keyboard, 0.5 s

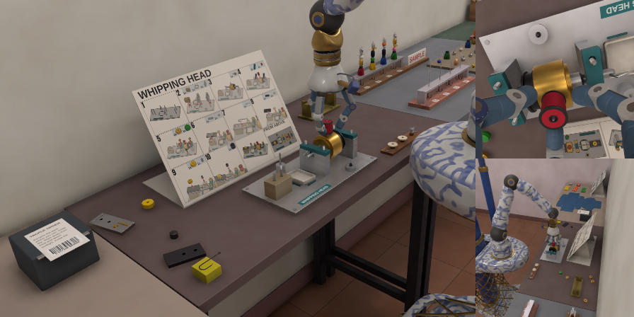R 169 467 1074, 0 100 1, -100 -1 2, 39, tips 0 -27 146, 23 14 147, -25 14 147. Base. Camera 581, -4 45 89, 100 9 0

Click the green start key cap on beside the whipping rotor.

> d5 r47 w16
